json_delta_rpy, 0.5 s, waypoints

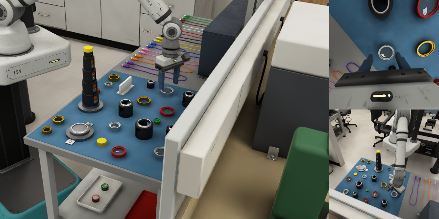R 531 388 41, 0 0 -100, -6 -100 0, 65. Base. Camera 1400 -607 732, -56 64 -52, 72 69 6

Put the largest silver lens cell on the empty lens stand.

{"arm": {"position": {"x": 1.1, "y": -6.6, "z": -24.5}}, "base": {"forward": 0.2, "left": 0.0, "turn_left": 0.0}}
